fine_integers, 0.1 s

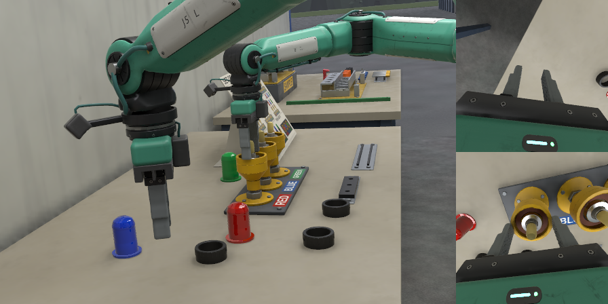R 636 -196 131, 0 0 -100, -1 -100 0, 66. L 603 406 181, 0 0 -100, 36 -93 0, 34. Base. Camera 297 1076 442, 29 -93 -23, -96 -28 -8
63572,-19621,13110,-31391,205,43,6638,60320,40589,18115,-30842,-5709,6,3422,0,0,0

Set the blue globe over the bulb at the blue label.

63598,-19536,14216,-31375,203,36,6638,60307,40589,18123,-30826,-5705,1,3422,4,-1,1
